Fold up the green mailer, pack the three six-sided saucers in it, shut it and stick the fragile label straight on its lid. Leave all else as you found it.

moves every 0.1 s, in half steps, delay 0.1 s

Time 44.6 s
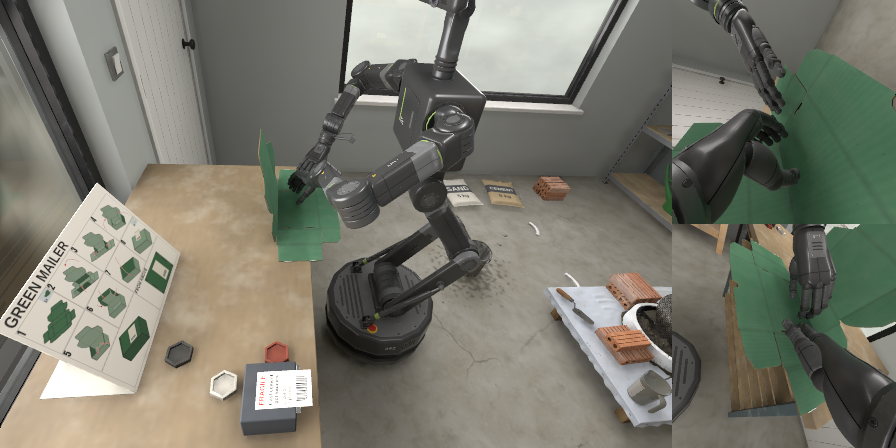C541 R510706549495600493445492417030t558603574i527643597m504653602r482644598l460623585e551632641 L488700510456590498514505401052t515487624i521420625m504419625r488419622l473417609e528627416

R580520440484514512500t498501500 L488498493503498463500e461420528
R572516446484514512500 L489496496504496465500e462420538
R561514457487510511500 L490496494502496471500e468424540
R553512463490508510500t499500500 L492498493502498476500e475436541
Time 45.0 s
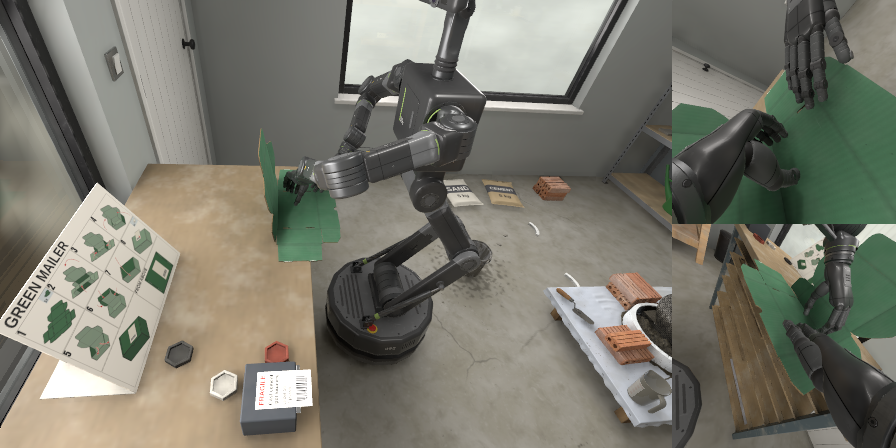C541 R524710537487598483439479424029t556604574i527643597m504653602r482644598l460623585e562646638 L486700509478598499517503401052t515487624i521420625m504419625r488419622l473417609e520611423

R553514468490506510500 L491500492503496479500
R562518468490504510500 L485498494502496476500
R572524470490502510500t501500500 L487498495501496473500
R581528470487500511500 L495506497503498479500e506542494
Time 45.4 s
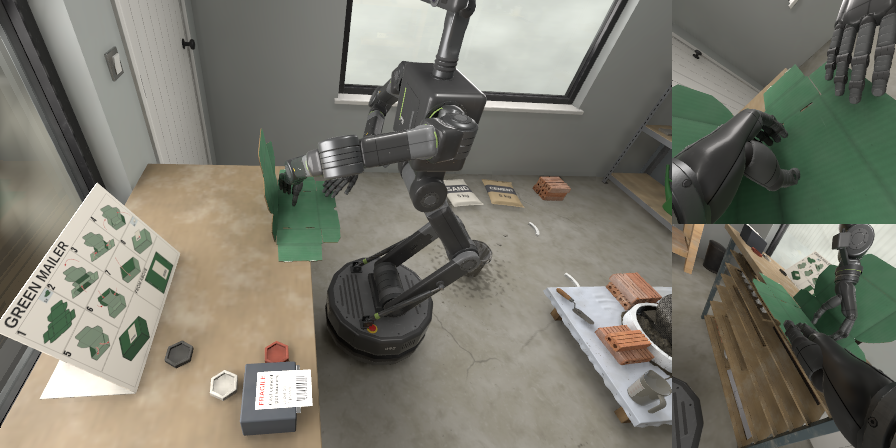C541 R537714531479595476438469428029t555604574i527643597m504653602r482644598l460623585e576655634 L484700508495600500519501402052t515487624i521420625m504419625r488419622l473417609e519610426

R588532474486496513500 L502518497
R568524481490496510500 L503526499
R532510493t501500500 L502528501501500498500
Re497502501 L500520500
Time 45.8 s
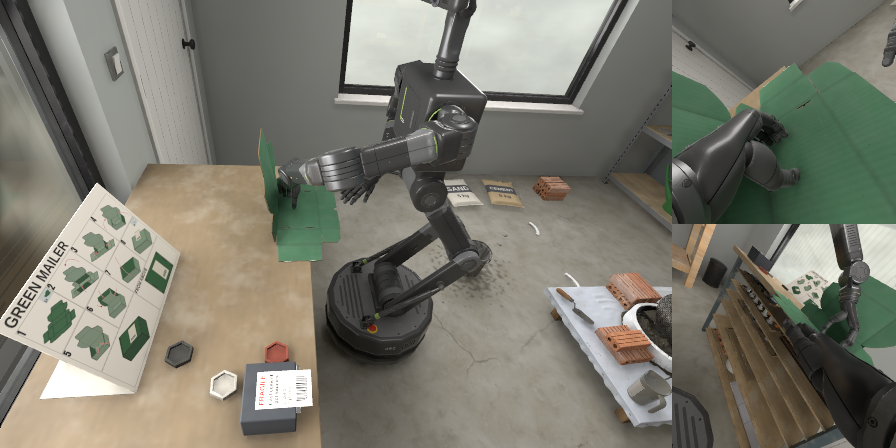C541 R550718527474591469441460430029t556604574i527643597m504653602r482644598l460623585e591658632 L484703508499600501520501402053t515487624i521420625m504419625r488419622l473417609e519614426

hold
Lt500497500
R498500499t498500500
hold
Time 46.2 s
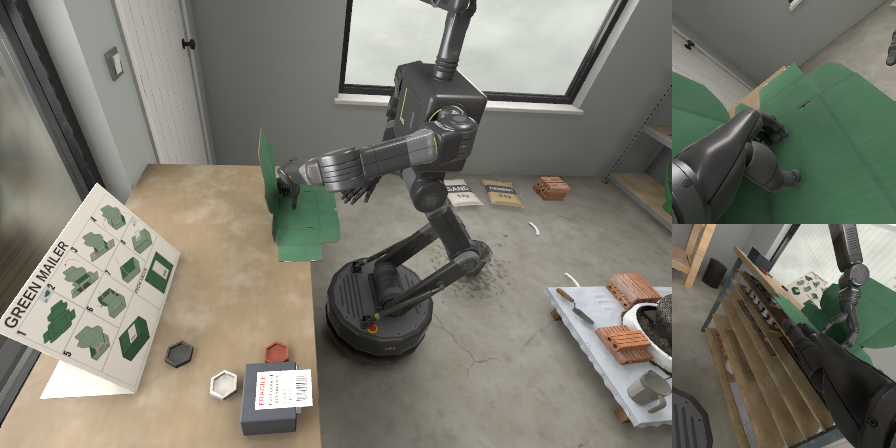C541 R550719527474591469441459430030t558603574i527643597m504653602r482644598l460623585e590658632 L484704508500600501520501402054t515489624i521420625m504419625r488419622l473417609e519615427

Rt499500500 Lt499496500
R495528497t498501500 Lt499496501
R489564499 Lt499495501
R468568496t498501500
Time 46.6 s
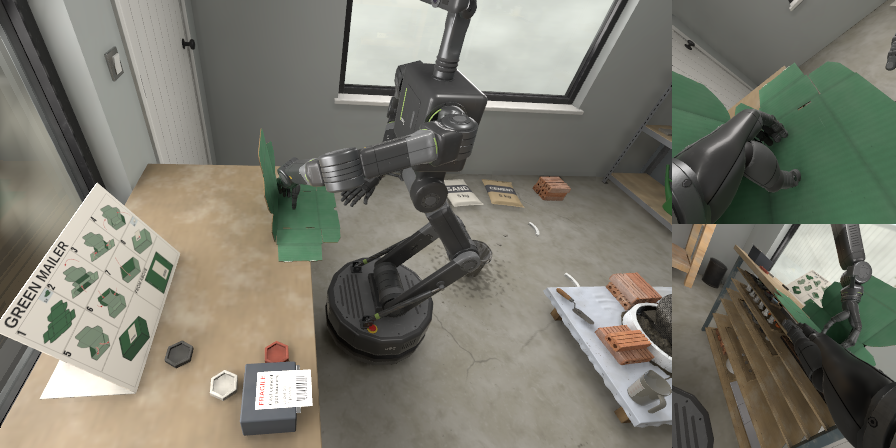C541 R549725527474591469441459430029t556604574i527643597m504653602r482644598l460623585e592661629 L484703508500600501520501402054t515488624i521419625m504419625r488419622l473417609e519615427

R438544492t501500500 Lt499495500
R436496491t500500501 Lt499495500
R465452496
R480428498t499500500
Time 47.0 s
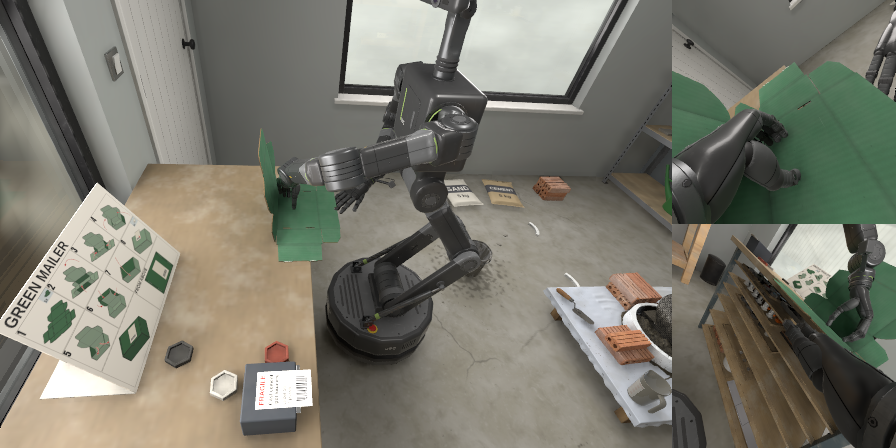C541 R540728525474591469441459430029t556604574i527643597m504653602r482644598l460623585e587664627 L484703508500600500520500402054t515488625i521419625m504419625r488419622l473417609e519615427

R474426497501500498500t501500500e443472523 Lt499494500i500501500
R457430494504502498500t500500499
R443438491507504495500r499502497l499501499
R438444483510508490500
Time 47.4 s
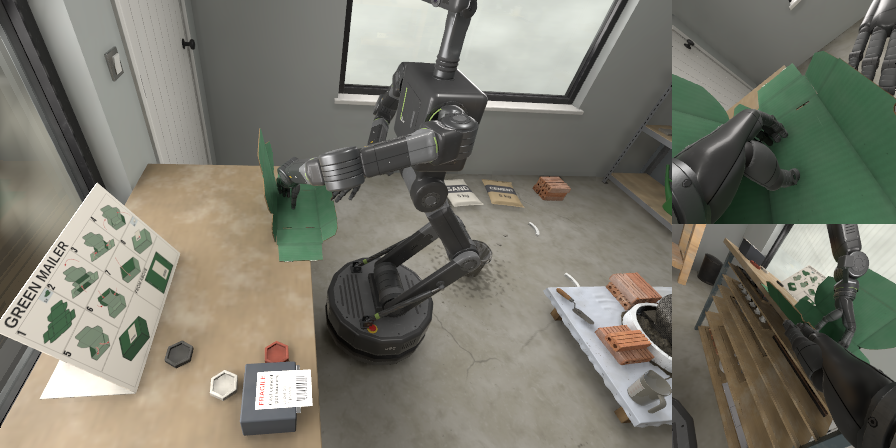C541 R533713525476593472439463430029t555604574i527643597m504653602r483641601l461621588e573658631 L483703508500600500520500402052t513487625i521420625m504419625r488419622l473417609e519615427

R439446477515512486500r499505495 Lt501495500
R449454471519514483500t500500501r498507493l499503496 Lt503495500
R459460470522516481500r497509491l500501499
R467470472522518478500r495506493 L505518496t504496500
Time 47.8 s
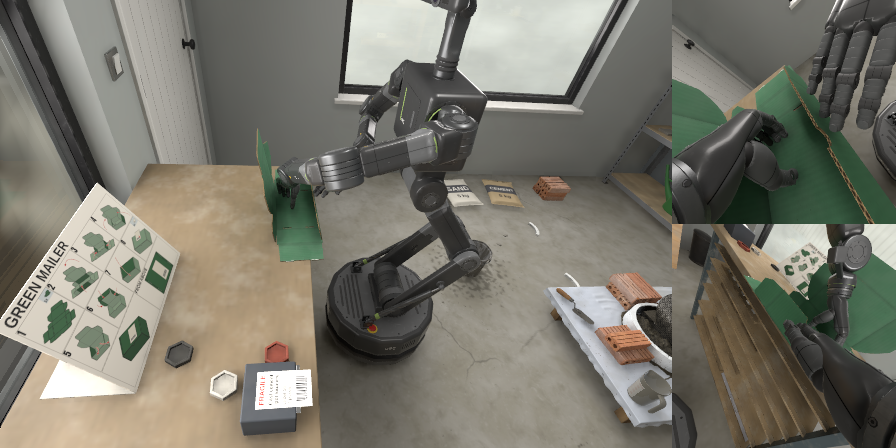C541 R523704521485598486429480433029t556604574i527643597m504653602r485644599l460624584e557662623 L483703508500600500520500402051t512486624i521419625m504419625r488419622l473417609e519615427

R473476475521518475500r495505494l500499501 Lt505496500
R475484479521520475500t501500500l500500499 Lt505497500
R479488481521520475500r496502496l500500499e444516429 Lt505497500
R482494483518518476500l501500500e451510436 Lt506497500
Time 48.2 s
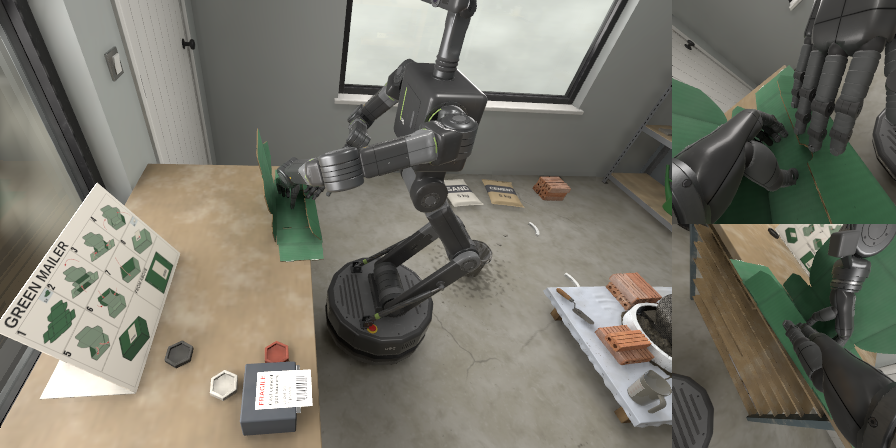C541 R520700517502600501419502441030t557603575i527643597m506653602r480649593l460623584e546667609 L483703508500600500520501402051t513486624i521419625m504419625r488419622l473417609e519615427

R486498488514514480500t498501500r500500501l500500501e465508448
R491504492511508485500t499500500m498500500r502500500
R490508497508504491500r502500500 Lt507497501i500502500
Rm497500500r502497503l500500499 L506518497501500498500
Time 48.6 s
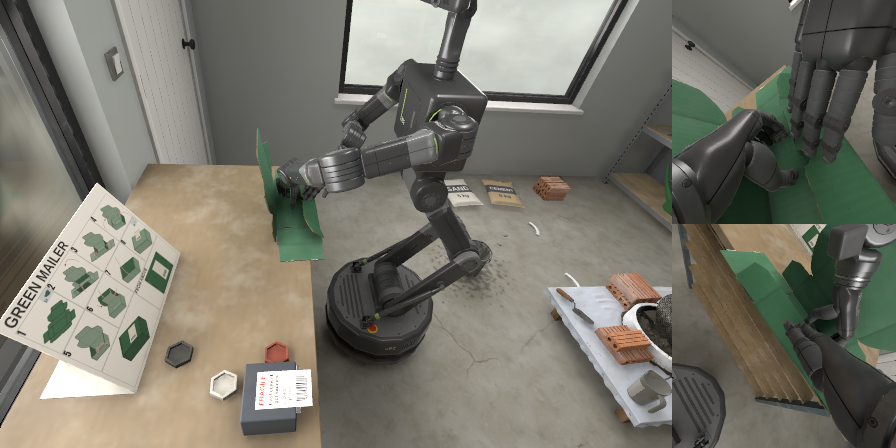C541 R520698516509599506416510446029t555604575i527643597m506653602r481647594l460623585e542668603 L483703508499600501519501402052t513486624i521420625m504419625r488419622l473417609e519616427

Rm496501500 Lt508497501
Rl500501498 L506518497
R491514500l500501499 Lt508498500
R491516500m495500500 Lt509498500
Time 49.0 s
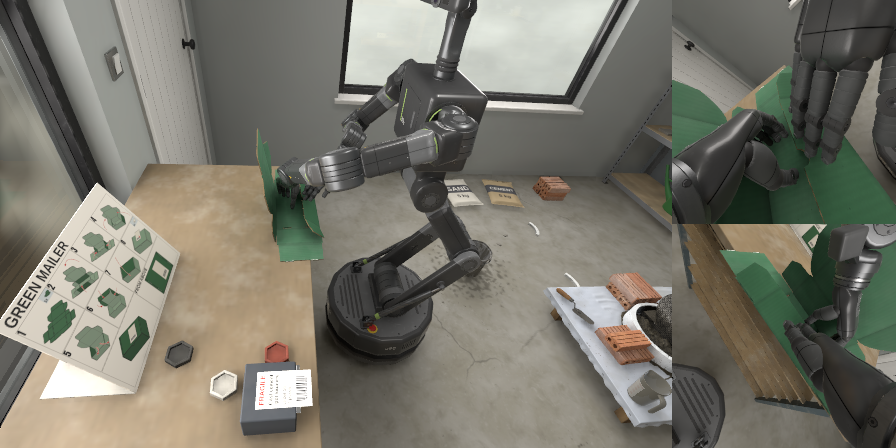C541 R519699516508600506416510446029t555604575i527643597m506653603r482645597l460622587e542668603 L483703508499600500519500402051t513486624i521420625m504419625r488419622l473417609e519615427

R491518500m495499501l500502498 Li499501499
R489518499l500502498
R488518500m496499501 Lt509498501i499500500
Rm496499500 Li500499501
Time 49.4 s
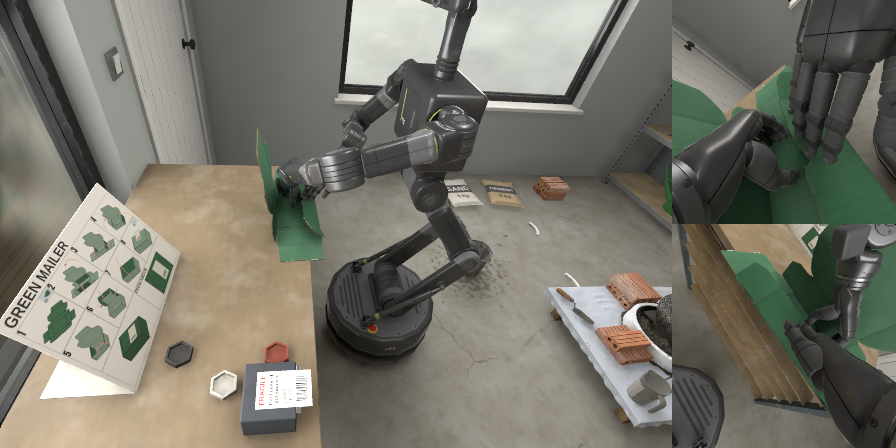C541 R519699515507600505416509446029t555604575i527643597m505653603r482645597l460624584e542668603 L483704508499600500519500402050t514486624i520421625m504419625r488419622l473417609e519615427

R490516501 Lt509499501
Rm496500498l500499500
Lt509499500
Rm496499500l500499501 Li501499500
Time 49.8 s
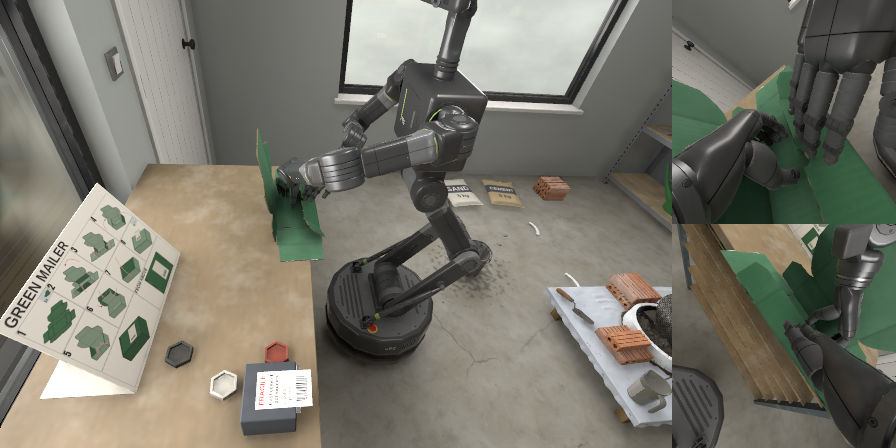C541 R519700516507600505416508446030t555604575i527643597m505654600r482645597l460623584e542668603 L483703508499600500519500402051t515486624i521420626m504419625r488419622l473417609e519615427

Rm496499501 Lt509500500
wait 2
R490516501m495499502
R490518501
R490520501m495499503 Li500498499
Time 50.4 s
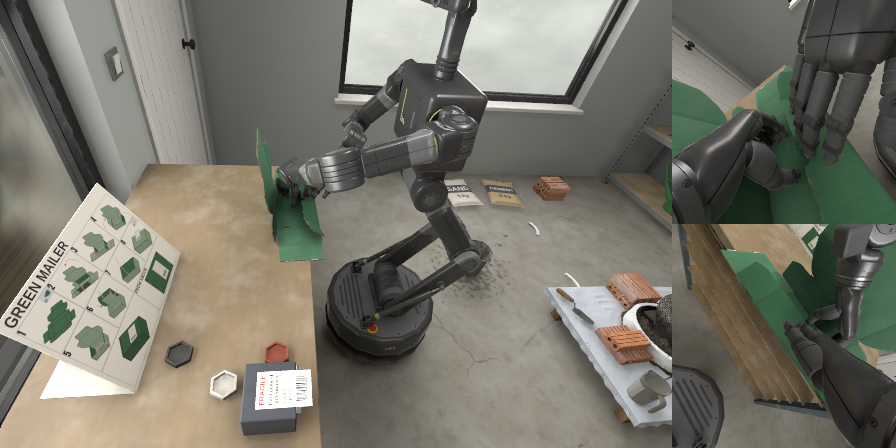C541 R519700516507600505416508446030t555604575i527643597m505654600r482645597l460623585e543668603 L483703508499600500519501402051t517486624i521420625m504419625r488419622l473417609e519616427

R488520500m495497505 Lt506500500
R488520500m495498503 Li500499500
Lt505501501
Rm496497503 Li500501501
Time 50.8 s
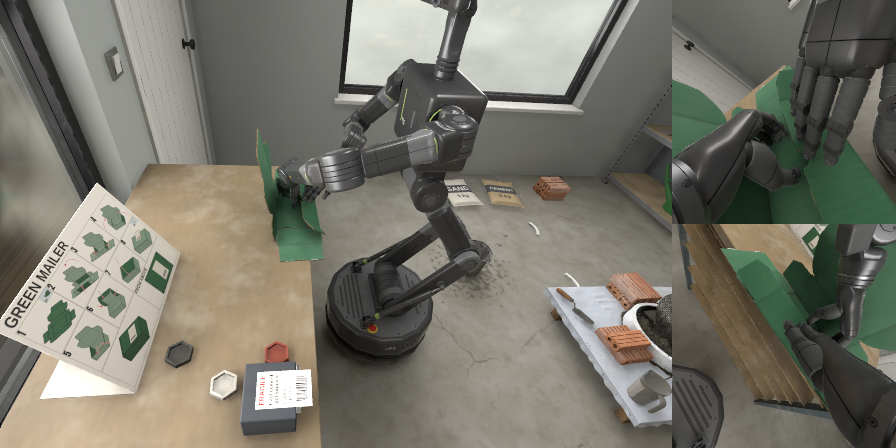C541 R519701515506600505417508446030t555604575i527643597m504655600r482645597l460623585e543668604 L483704508499600500519500402052t517486624i521418625m504419625r488419622l473417609e519615427

Rm496497504
Lt504501501
hold
Rm496495505
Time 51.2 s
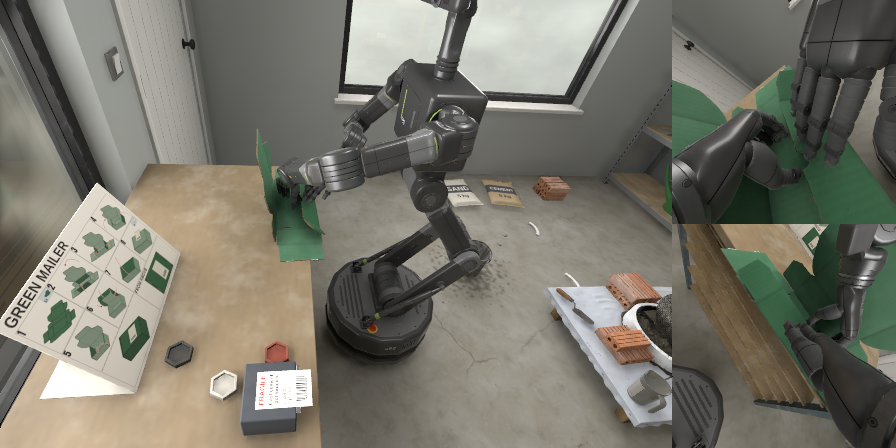C541 R519701516506600505417508445030t555604575i527643597m504655600r482645597l460623585e543668604 L483703508499600500519500402052t517486625i521419626m504419625r488419622l473417609e519615427

Rm497494506 Lt503501500
hold
Rm497496504
Rm497496505
Rm497495505 Lt502501500
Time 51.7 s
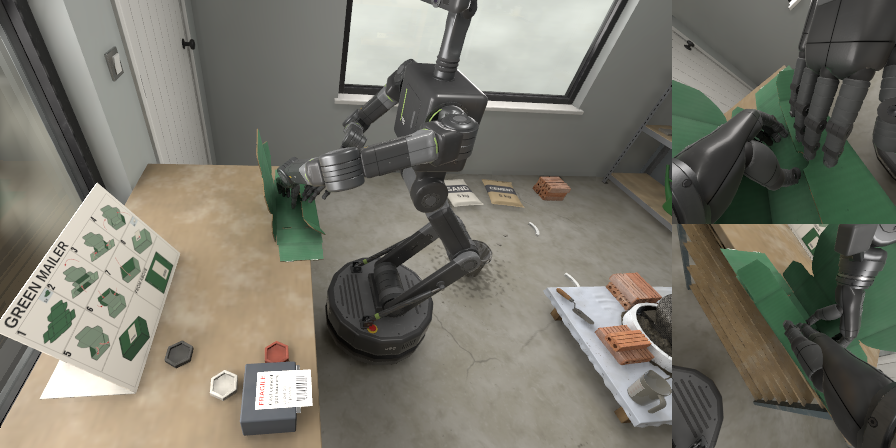C541 R519701515506600505417508446030t555604575i527643597m504655600r482645597l460623585e543668603 L483703508499600500519500402052t516486624i521419626m504419625r488419622l473417609e519615427

hold
Rm497495506 Lt502502500
hold
Li500501499
Rm497494506
Rm497495506 Lt502501501
Rm497494506 Li500499500
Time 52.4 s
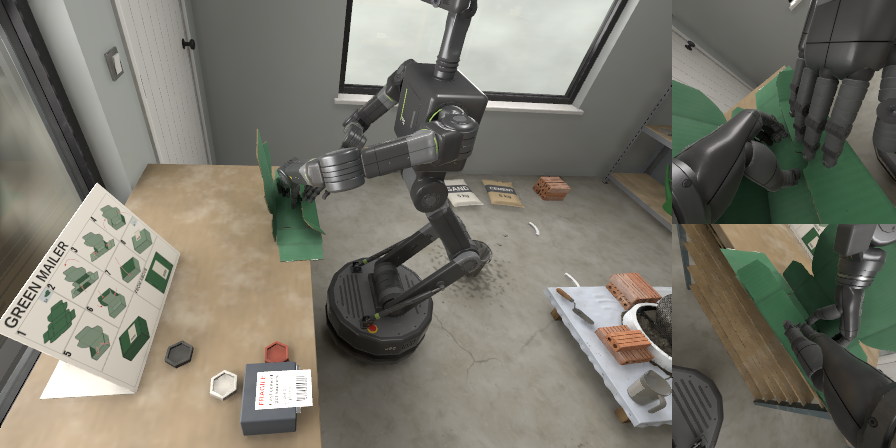C541 R519700515506600505416508446030t555604575i527643597m504655601r482645597l460623585e543668603 L483703508499600500520500402052t515487624i521421625m504419625r488419622l473417609e519615427

Rm497493507 Li500499501
Rm497495506
Rm497493507
Lt501502501
Rm497494506
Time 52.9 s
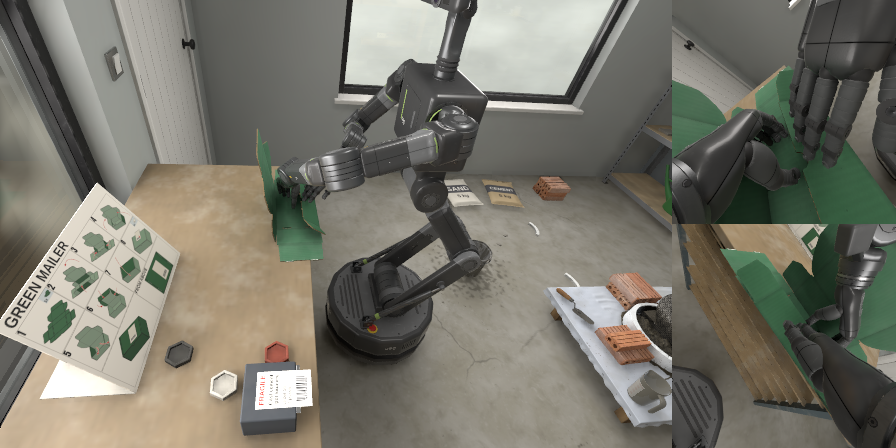C541 R519700515506600505416508446030t555604575i527643597m504654601r482645597l460623585e543668603 L483703508499600500519500402052t515486625i521420626m504419625r488419622l473417609e519615427

Rm497493508
hold
Rm497492508 Lt501502500
Rm497492508
hold
hold
Rm497492509
hold
Lt501502500
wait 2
R497502505506500490500 Li500500499
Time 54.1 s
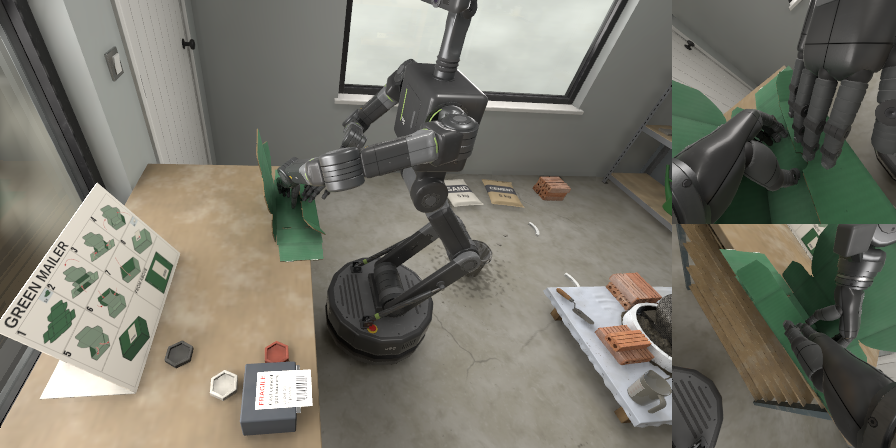C541 R519700515506600505416508446030t555604575i527643597m504654602r482645597l460623585e543668603 L484703508499600501520501402052t515487624i521420626m504419625r488419622l473417609e519615427

R501482510505496491500
R499450511511494485500m497492508
R498424512515492478500
R490424526514482480500m497495505 Li500500501
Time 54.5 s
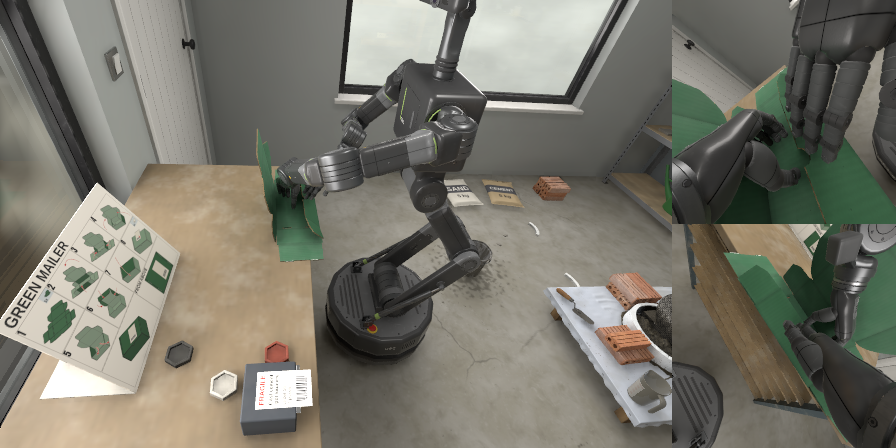C541 R519695517509599507419511443027t555604575i527643597m504649607r482645597l460623585e540666603 L483704508500600500520500402052t516487624i521420625m504419625r488419622l473417609e519615427

R483442543510474487500m498498501
R477458556507468492500m499500499 Lt499502501
R477468561505466496500m502506494
R477474561501466498500m502509491 Lt499502501
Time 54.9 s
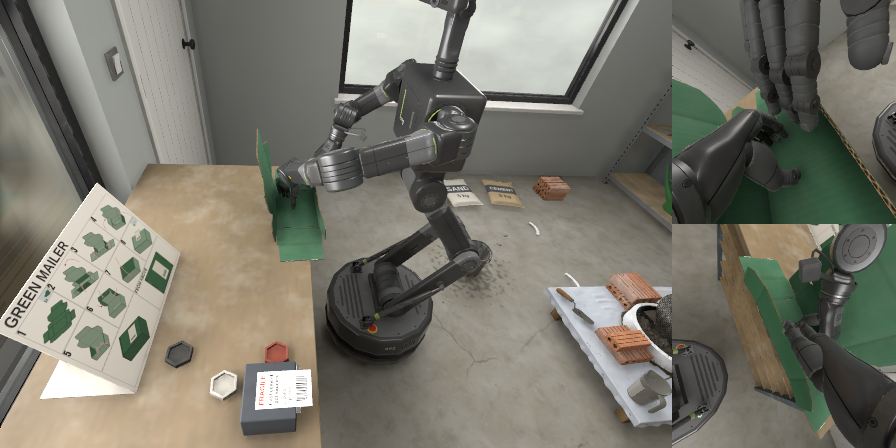C541 R516682527515597518434523429025t555604575i527643597m502644611r482645597l460623585e533656611 L483703508500600501520501402052t516487624i521420626m504419625r488419622l473417609e519615427

R478480559498466499500m502508493
R479488557495466502500m501504496 Lt498502500
R480496555491466504500
R481500554488468505500m501501498 Li500499500
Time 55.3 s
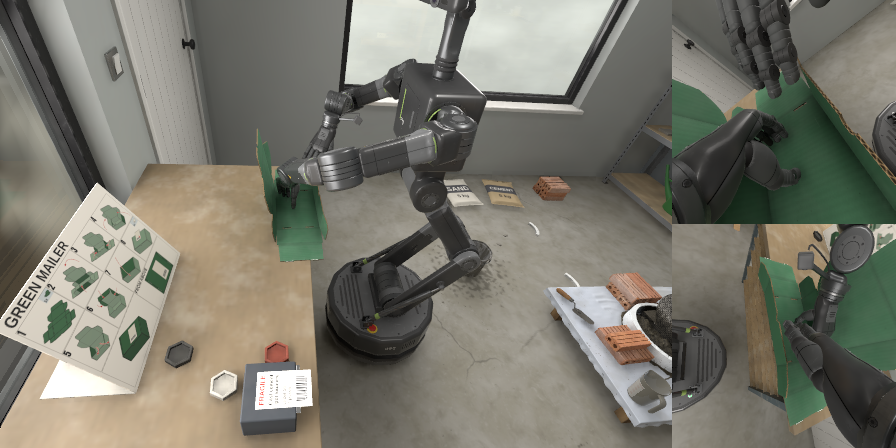C541 R512678540510598518454521414029t555604575i527643597m504653603r482645597l460623585e539646625 L483703508500600500520500402052t516487625i521420626m504419625r488419622l473417609e519615427

R483502550486468504500m500503497
R481504549485468506500 Lt498502500
R482504547485472506500m500502498
R488502530491482504500m500501498
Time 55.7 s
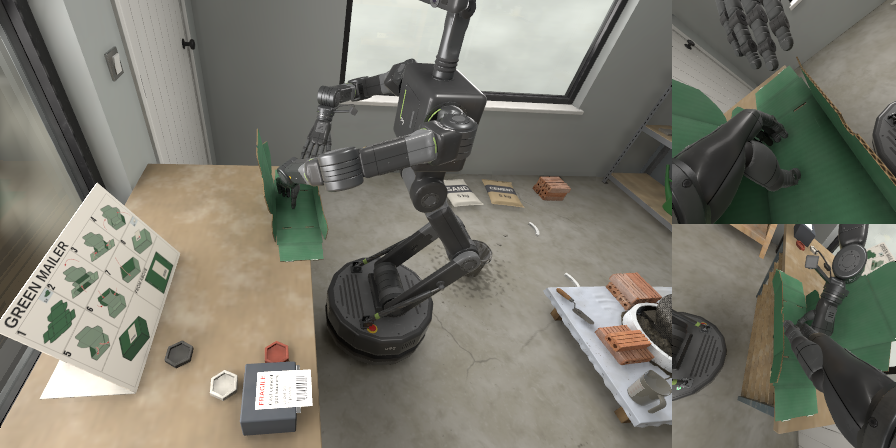C541 R509679549504599511472512405030t555604575i527643597m504654602r482645597l460623585e546640635 L483703509500600500520500402052t516487624i521421625m504419625r488419622l473417609e519615427

Lt497501501i501498500
hold
Rm500501498
Rm500502497
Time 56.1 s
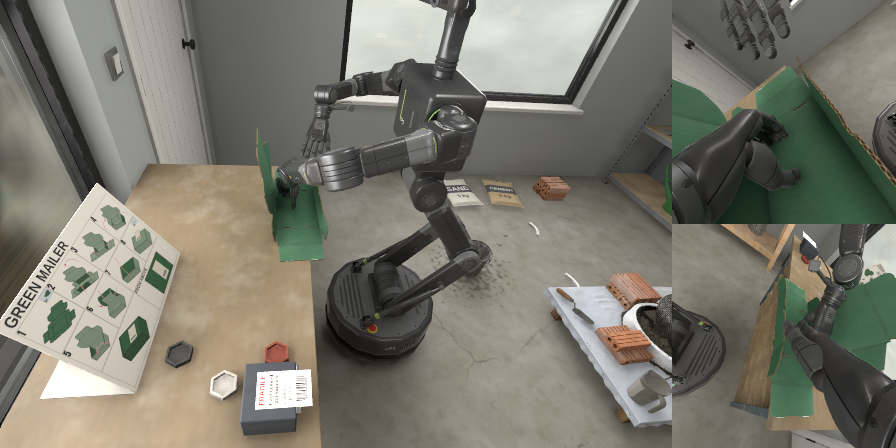C541 R507679553501600507480507402029t555604575i527643597m504652604r482645597l460623585e550637638 L483703509500600500520500402053t515487625i521419625m504419625r488419622l473417609e519615427

Lt498501500i499501500
Rm500503497
R498498495
Rm500503496
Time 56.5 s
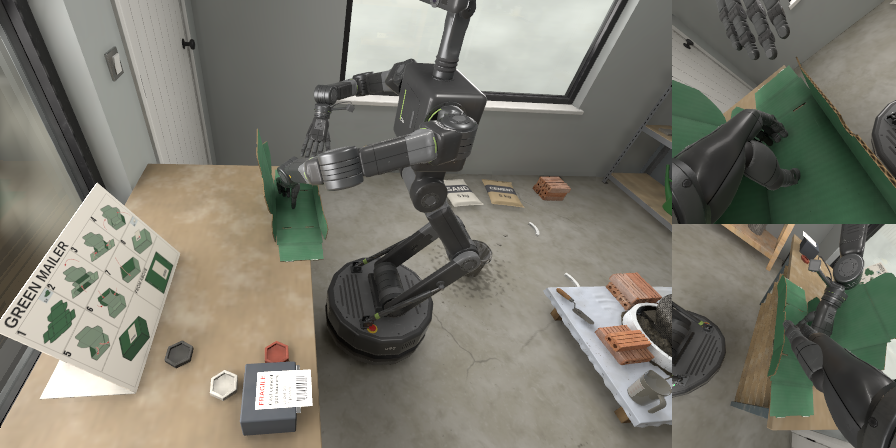C541 R507679553501600507480507402029t555604575i527643597m504652604r482645597l460623585e550637638 L483703509500600500520500402053t515487625i521419625m504419625r488419622l473417609e519615427

Rm500502497 Lt498501500
Rm500500499 Li500501500
Rm500499501
Rt503499501i499499502
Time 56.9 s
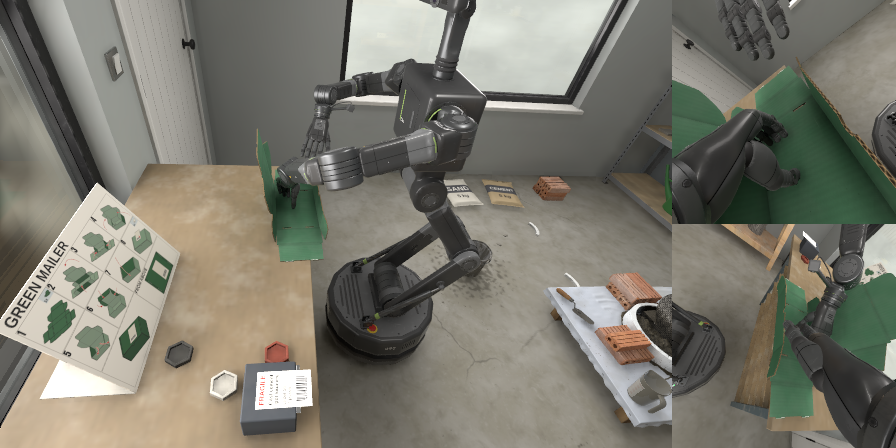C541 R507679552501600507480507402030t555604575i527643597m504654601r482645597l460623585e549637638 L483703509500600500520500402053t515487624i521419625m504419625r488419622l473417609e519615427

Rt519481511i498491510m500493507r500498502
Rt521453530i496480519m500483515r502490510l502497504
Rt500424544i496472522m500467520r504476519l505493508
Rt457409540i496473517m500466516r504471519l509487513 Lt498500500
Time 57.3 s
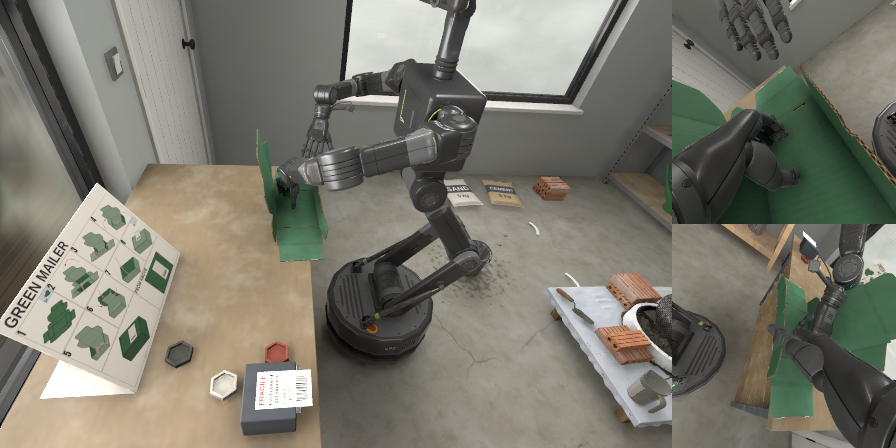C541 R507679552501600507480507402053t576563602i523625614m504636617r484634607l462620589e549637638 L483703509500600500520500402053t515487624i521419625m504419625r488419622l473417609e519615427

Rt445427522i498480510m500474509r503479512l509485513
Rt457458505i499491504m500485503r502484507l506489509
Rt481480497m500492501l503493505
Rt489493498
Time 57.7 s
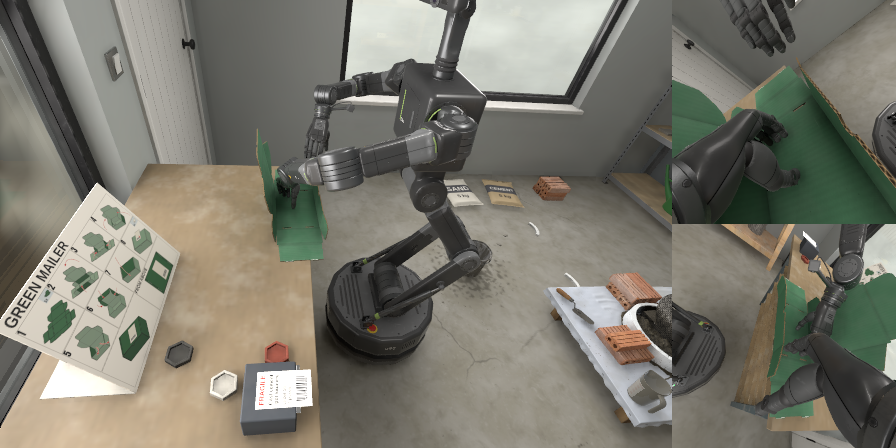C541 R507679552501600507480507402096t522491624i521605625m504608625r488609621l471605602e549637638 L483703509500600500520500402053t515487624i521419625m504419625r488419622l473417609e519615427

R519504499496496500500 L506518494502502501500i500502500
R553514500490490501500 L508516493502506501500
R577520502485486503500 L512516495502508501500
R587522501480484503500 L514518496503508499500i501501500
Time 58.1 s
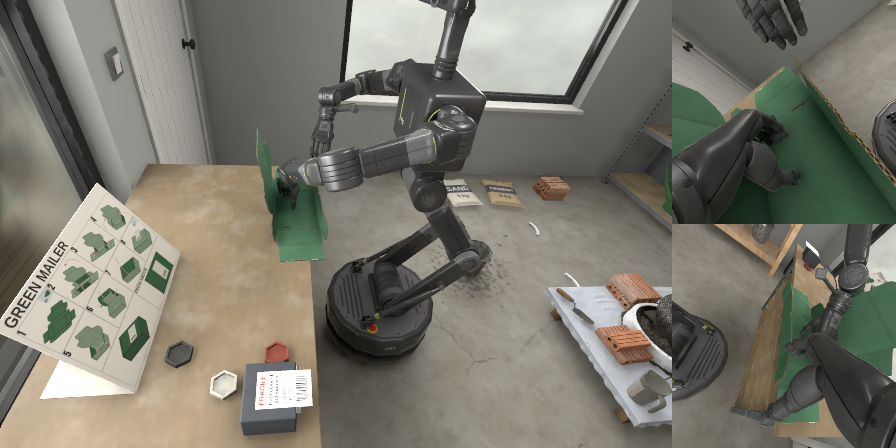C541 R516681553500600501486501401096t515488623i521605624m504607625r488607622l472604602e557634642 L484703509499600500517500401052t514487624i521420625m504419625r488419622l473417609e519616427

R569516500486486501500 L514516496503508499500
R533508498493494501500 L515516494501510498500t500499500
hold
L503516495503500499500t503499500
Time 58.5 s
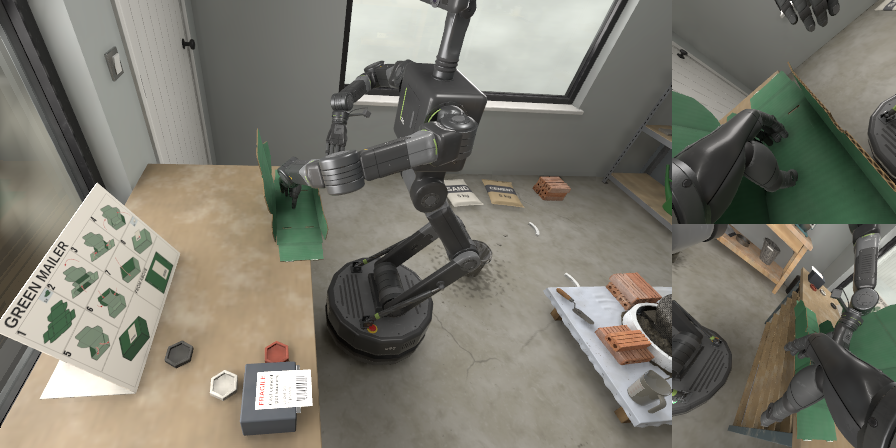C541 R525684553499600493492493401096t515488623i521605624m504607625r488607622l472604602e563629646 L485704509499600500512500401052t511487624i521420625m504419625r488419622l473417609e520617426

R498498499 L501516494501496498500t504499500
Lt504499501
Lt505499501i499500500
hold
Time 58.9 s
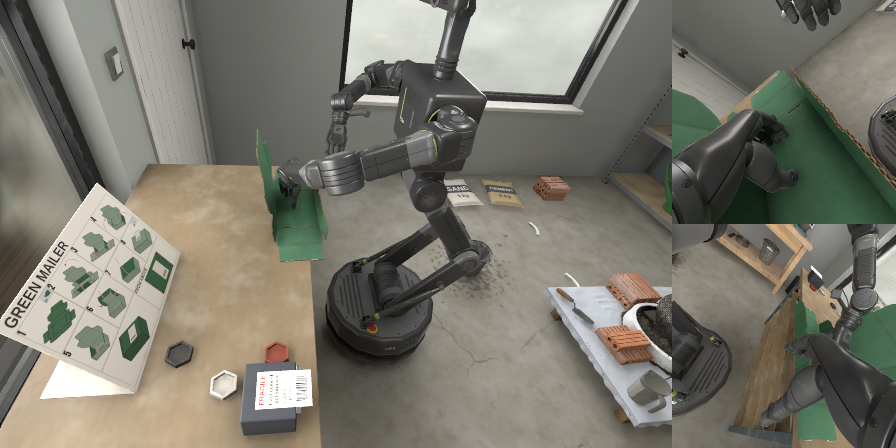C541 R525684553499600493491493401096t515488623i521605624m504607625r488607622l472604602e563628646 L485704509500600500513500401052t512487624i522420625m504419625r488419622l473417609e520617426

Lt505499501i499499500
R493510505498498499500 L500506491502494501500t506499501e499492497
R479528518495496502500 L490486485503482499500e498468495
R476548526490500501500 L494476469503480499500e506462478
R489564524486508501500 L514480446502488501500t500501500
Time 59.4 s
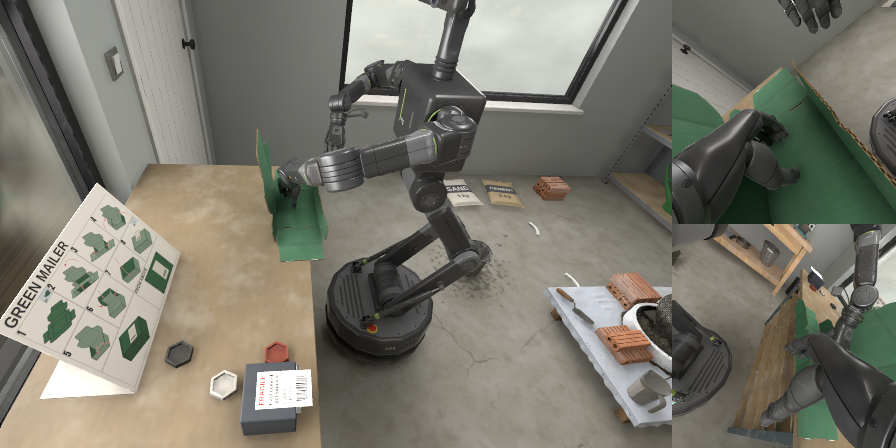C541 R523686554499600492493491401096t515488623i521605624m504607625r488607622l472604602e564628646 L484703507500600500518500402051t517485625i521420625m504419625r488419622l473417609e519614426

R504576521485514503500 L536496428t497501499
R507576520485518503500 L541496424
R506560517487516502500 L533510438
R502530508 L516530468t499500500e515518481
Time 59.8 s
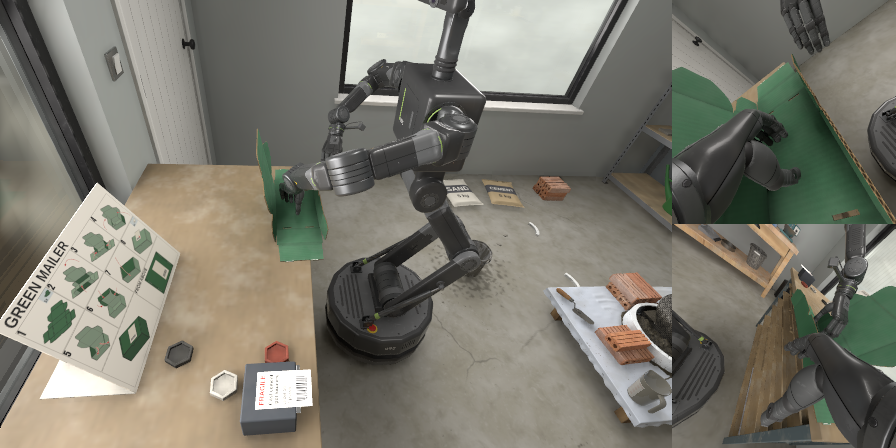C541 R522701559497598481484480403096t515488623i521605624m504607625r488607622l472604602e568628647 L489700495499600501524501403052t516486624i521420625m504419625r488419622l473417609e525610414

R483504497504502500500 L504536493e500520504
R452490491513500498500
R429486483515500497500 L501518498
R421484474518498496500
